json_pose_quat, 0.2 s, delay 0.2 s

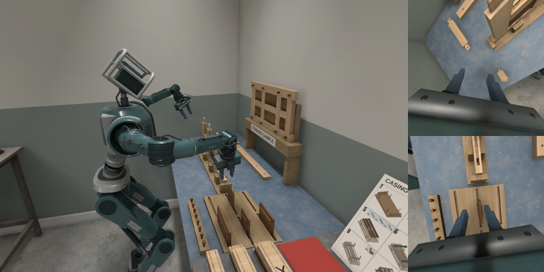R 463 -320 167, 8 29 -95, 99 9 11, 38. L 407 399 288, 41 10 -91, -74 -55 -39, 50. Base. Camera 164 -1221 692, 20 92 -33, 97 -23 -3
{"right": {"position": [0.463, -0.320, 0.167], "rotation": [0.071, -0.660, -0.736, -0.137], "gripper": 0.038}, "left": {"position": [0.407, 0.399, 0.288], "rotation": [0.141, -0.865, 0.454, -0.161], "gripper": 0.050}, "base": [0.000, 0.000, 0.000]}

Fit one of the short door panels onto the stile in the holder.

{"right": {"position": [0.465, -0.337, 0.138], "rotation": [0.109, -0.702, -0.694, -0.113]}}
